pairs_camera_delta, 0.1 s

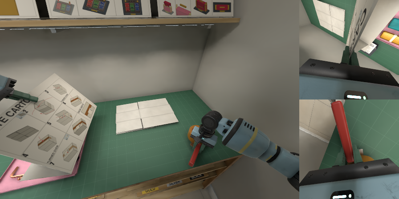R 262 271 604, -10 86 50, -81 -36 47, 22. L -482 1 454, 40 35 85, -86 46 22, 3. Base. Camera 624, 0 -78 -62

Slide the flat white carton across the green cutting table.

R: position x=+12 y=-10 z=+9 rotation rx=+0.5 ry=-6.7 rz=-6.0 grip=-22 | L: position x=+0 y=+0 z=-1 rotation rx=+0.1 ry=+0.2 rz=-0.2 grip=-3 | base forward=+0 left=+0 turn_left=+0.0
